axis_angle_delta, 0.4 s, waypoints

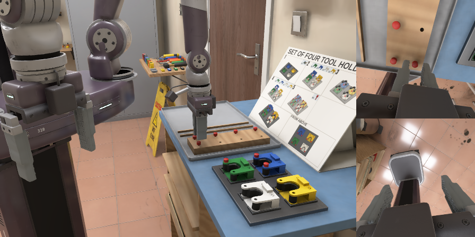R 311 -159 230, 0 0 -100, 0 -100 0, 94. L 257 325 66, 1 0 -100, 76 -65 1, 24. Base. Camera 706 -377 444, -56 74 -37, 81 59 -4

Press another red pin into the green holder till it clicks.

right position: 0.0 0.0 0.0; rotation: -0.88 0.48 0.01 0.1
left position: -0.1 0.0 -0.3; rotation: 0.79 0.61 0.04 0.1
base: 0.0 0.0 0.0
